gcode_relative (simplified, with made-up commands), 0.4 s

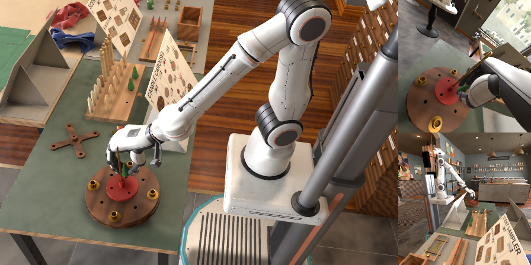R 513 105 114, 7 0 -100, 99 -15 7, 16, tips 22 49 176, 33 85 178, 9 87 177, -14 58 89, -30 54 77. Base. Camera 286 770 1059, 1 -68 -74, -99 -10 9

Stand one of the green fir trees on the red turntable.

G91 G1 X0.0 Y0.5 Z-1.3 A0.0 B0.0 C0.0 S12.7
